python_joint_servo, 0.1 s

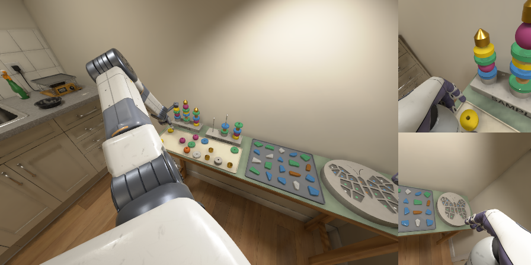R joints 117 15 -78 101 -98 101 -96, 477 31 424, 0 0 -100, 100 0 0, 96, tips 15 -12 123, 21 106 124, 4 106 125, -13 107 122, -28 104 102. L joints 9 112 -75 86 37 -14 148, 251 812 65, 33 1 -95, 6 -100 1, 37, tips 15 -11 124, 15 -83 126, 6 -43 74, -10 -40 66, -22 -39 59. Torso joints 687. Base. Head 63 40. Camera 89 76 609, 35 68 -64, 89 -46 0
right.servo_j([2.034, 0.265, -1.357, 1.764, -1.714, 1.765, -1.674])
right.gripper.move(0.096)
right.move_thumb(0.015, -0.012, 0.123)
right.move_index(0.021, 0.106, 0.124)
right.move_middle(0.004, 0.106, 0.125)
right.move_ring(-0.013, 0.107, 0.122)
right.move_little(-0.028, 0.104, 0.102)
left.servo_j([0.163, 1.958, -1.313, 1.495, 0.653, -0.253, 2.587])
left.gripper.move(0.037)
left.move_thumb(0.015, -0.011, 0.124)
left.move_index(0.015, -0.083, 0.126)
left.move_middle(0.006, -0.043, 0.074)
left.move_ring(-0.010, -0.040, 0.066)
left.move_little(-0.022, -0.039, 0.059)
torso.move(0.687)
base.move(0.000, 0.000, 0.000)
head.move(1.094, 0.694)

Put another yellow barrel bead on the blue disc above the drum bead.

right.servo_j([2.034, 0.265, -1.357, 1.763, -1.714, 1.765, -1.675])
left.servo_j([0.176, 1.951, -1.338, 1.472, 0.648, -0.236, 2.586])
left.move_thumb(0.016, -0.011, 0.124)
left.move_little(-0.021, -0.039, 0.059)
head.move(1.092, 0.693)
